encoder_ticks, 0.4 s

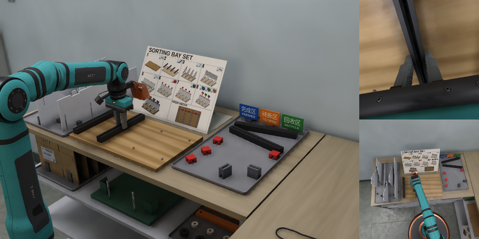R joints -1 -5 112 0 73 13, 596 12 47, 0 0 -100, 20 98 0, 23. Base. Camera -685 -935 827, 79 42 -44, 45 -89 -5
2033,1992,3317,2048,2881,2195,23,0,0,2048

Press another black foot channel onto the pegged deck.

2033,1995,3323,2048,2873,2197,0,0,0,2048
